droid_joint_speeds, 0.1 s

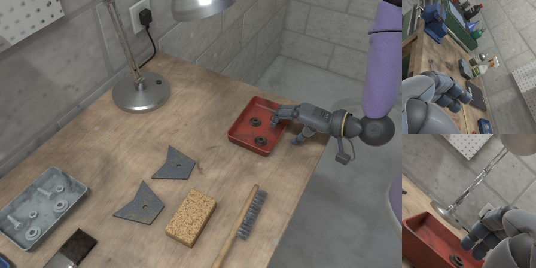R joints -17 62 -62 104 128 93 -37, 193 -475 38, 43 -41 -80, 58 -56 59, 54, tips 17 0 105, 26 69 107, 7 69 107. L joints -18 1 -12 125 22 -28 83, 410 100 265, 53 -84 5, -81 -49 33, 83, tips 17 11 104, 26 -92 107, 7 -92 107. Torso joints 549. Camera 501 12 644, -13 -65 -75, -98 22 -2

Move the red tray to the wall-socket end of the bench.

[-0.21, 0.25, 0.00, 0.61, -0.04, 0.36, -0.16, 0.00, 0.002, 0.032, 0.020, 0.000, 0.036, 0.001, 0.000, 0.036, 0.001, 0.00, 0.00, 0.00, 0.00, 0.00, 0.00, 0.00, 0.00, 0.000, 0.000, 0.000, 0.000, 0.000, 0.000, 0.000, 0.000, 0.000, 0.000]
